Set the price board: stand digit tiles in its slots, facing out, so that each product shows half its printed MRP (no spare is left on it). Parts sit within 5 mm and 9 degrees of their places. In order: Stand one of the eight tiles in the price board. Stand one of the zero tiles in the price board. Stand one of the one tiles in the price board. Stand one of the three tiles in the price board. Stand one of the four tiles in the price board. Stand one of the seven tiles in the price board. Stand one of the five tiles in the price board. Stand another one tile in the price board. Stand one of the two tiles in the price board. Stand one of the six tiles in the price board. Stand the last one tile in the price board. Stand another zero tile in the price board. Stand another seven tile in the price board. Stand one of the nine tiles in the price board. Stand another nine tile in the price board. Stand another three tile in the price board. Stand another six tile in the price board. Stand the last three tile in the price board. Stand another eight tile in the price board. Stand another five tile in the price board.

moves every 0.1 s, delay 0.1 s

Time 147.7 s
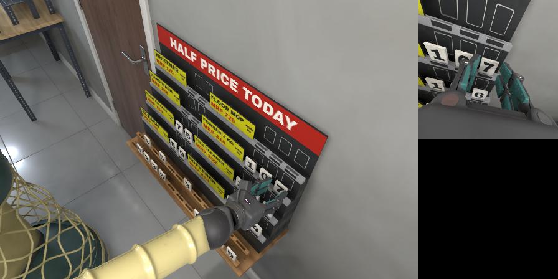C549 R544676350573534560564499423044e406622254

R473535480
R474540481
R473543482
R473543483
R473544483
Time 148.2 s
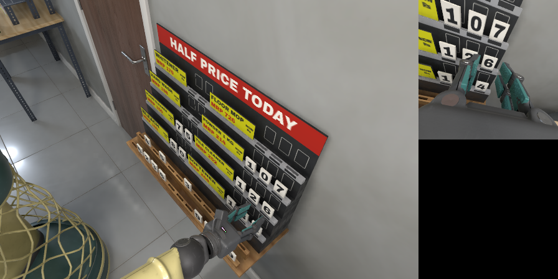C549 R529693340573534560564499423044e397632239

R474544483e482533479
R476544484e481535481
R478544487
R484542490
R490538495
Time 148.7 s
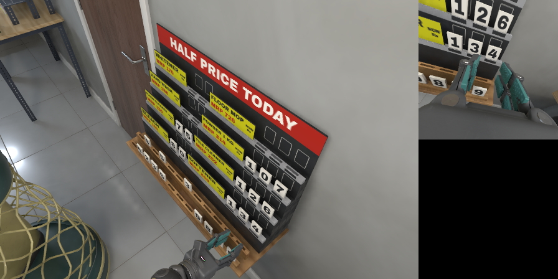C549 R516717331573534560564499423044e388651229

R496529498
R498521500
R500512501
R500507501
hold
